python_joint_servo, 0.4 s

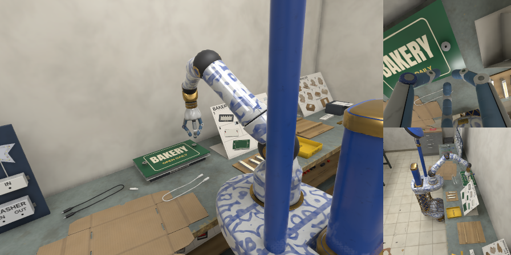R joints -19 42 -33 83 24 63 124, 590 -24 155, 0 0 -100, -80 -59 0, 25, tips 0 -23 145, 16 9 144, -16 10 144. Torso joints 585. Base. Camera -303 475 594, 82 -45 -36, -51 -85 -10
arm.servo_j([-0.329, 0.730, -0.584, 1.447, 0.424, 1.097, 2.173])
arm.gripper.move(0.025)
arm.move_thumb(0.000, -0.023, 0.145)
arm.move_index(0.016, 0.009, 0.144)
arm.move_middle(-0.016, 0.010, 0.144)
torso.move(0.585)
base.move(0.000, 0.000, 0.000)

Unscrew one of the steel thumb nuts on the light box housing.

arm.servo_j([-0.296, 0.965, -0.695, 1.192, 0.602, 1.183, 2.847])
arm.gripper.move(0.038)
arm.move_thumb(0.000, -0.028, 0.147)
arm.move_index(0.023, 0.013, 0.147)
arm.move_middle(-0.023, 0.014, 0.147)
